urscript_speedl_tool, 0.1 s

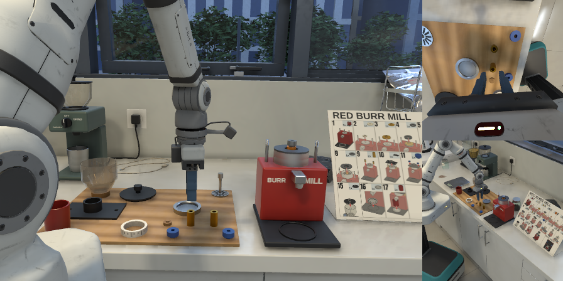R -43 270 669, 0 100 1, 13 1 -99, 29. Base. Camera 1158, 0 21 98, 100 -2 0

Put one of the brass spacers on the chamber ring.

speedl(in_tool([0.003, 0.003, 0.053, 0.00, 0.00, 0.00]), a=5)
rq_move(189)
set_base([0.000, 0.000, 0.00])
